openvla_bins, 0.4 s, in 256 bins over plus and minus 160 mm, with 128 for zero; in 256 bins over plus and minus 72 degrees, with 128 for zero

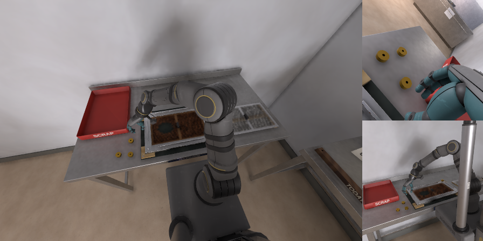R -233 50 655, 0 58 81, -96 24 -17, 33, tips 12 17 104, 20 62 105, 5 62 105. Base. Head -12 54. Camera 630, 0 -58 -81

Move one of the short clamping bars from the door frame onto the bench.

145 124 142 128 131 133 104 128 128 128 128 128 128 128 128 128 128 128 128 128 128
